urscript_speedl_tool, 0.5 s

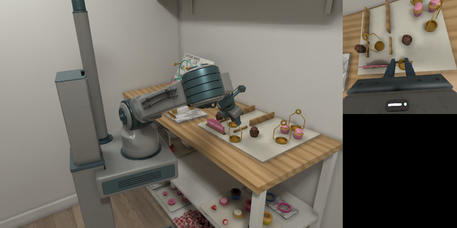R 267 491 1036, 42 80 42, 52 17 -84, 25. Base. Camera 1464, -2 39 92, 100 5 0

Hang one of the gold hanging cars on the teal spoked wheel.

speedl(in_tool([0.074, -0.026, -0.060, 0.01, -0.01, 0.00]), a=5)
rq_move(255)
set_base([0.000, 0.000, 0.000])
